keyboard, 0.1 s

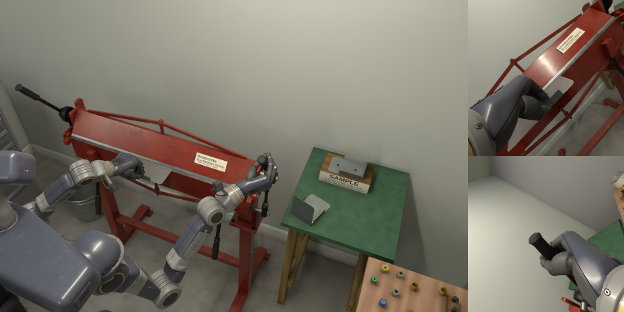R 101 881 913, 30 -28 91, 94 -7 -33, 0, tips 16 45 123, 21 53 125, 4 48 122, -12 52 122, -28 58 111. L -345 1101 1044, 27 91 30, -64 40 -65, 0, tips 15 -42 124, 19 -54 125, 4 -49 125, -11 -45 119, -27 -49 109. Base. Camera 1945, 0 69 72, 100 0 0

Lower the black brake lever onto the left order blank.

R> a1 f1 s1
